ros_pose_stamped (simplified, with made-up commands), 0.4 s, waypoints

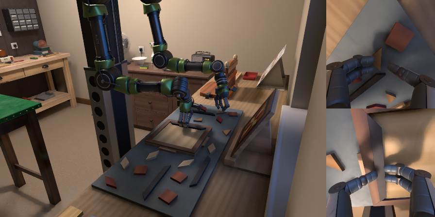R 417 -63 33, 0 0 -100, 1 -100 0, 12, tips 0 -14 128, 12 14 131, -12 15 131. L 527 184 38, 1 0 -100, 65 -76 1, 25, tips 0 22 130, 12 -20 131, -12 -20 131. Base. Camera 841 -1023 581, -46 80 -39, 87 48 -5
right_pose: {position: {x: 0.4174, y: -0.0626, z: 0.0327}, orientation: {x: 1.000, y: 0.007, z: 0.002, w: 0.002}}
right_gripper: {position: 0.0117}
right_thumb: {thumb_x: 0.0000, thumb_y: -0.0142, thumb_z: 0.1280}
right_index: {index_x: 0.0115, index_y: 0.0144, index_z: 0.1309}
right_middle: {middle_x: -0.0115, middle_y: 0.0148, middle_z: 0.1306}
left_pose: {position: {x: 0.5268, y: 0.1842, z: 0.0376}, orientation: {x: 0.939, y: 0.344, z: 0.003, w: 0.003}}
left_gripper: {position: 0.0249}
left_thumb: {thumb_x: 0.0000, thumb_y: 0.0216, thumb_z: 0.1296}
left_index: {index_x: 0.0115, index_y: -0.0204, index_z: 0.1308}
left_middle: {middle_x: -0.0115, middle_y: -0.0204, middle_z: 0.1308}
base: {forward: 0.0000, left: 0.0000, turn_left: 0.000}

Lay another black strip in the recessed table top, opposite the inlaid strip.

right_pose: {position: {x: 0.4176, y: -0.0631, z: 0.0447}, orientation: {x: 1.000, y: 0.007, z: 0.002, w: 0.002}}
right_gripper: {position: 0.0142}
right_thumb: {thumb_x: 0.0000, thumb_y: -0.0159, thumb_z: 0.1291}
right_index: {index_x: 0.0115, index_y: 0.0157, index_z: 0.1309}
right_middle: {middle_x: -0.0115, middle_y: 0.0153, middle_z: 0.1305}
left_pose: {position: {x: 0.5267, y: 0.1842, z: 0.0377}, orientation: {x: 0.939, y: 0.344, z: 0.003, w: 0.003}}
left_gripper: {position: 0.0247}
left_thumb: {thumb_x: 0.0000, thumb_y: 0.0213, thumb_z: 0.1295}
left_index: {index_x: 0.0115, index_y: -0.0205, index_z: 0.1307}
left_middle: {middle_x: -0.0115, middle_y: -0.0205, middle_z: 0.1307}
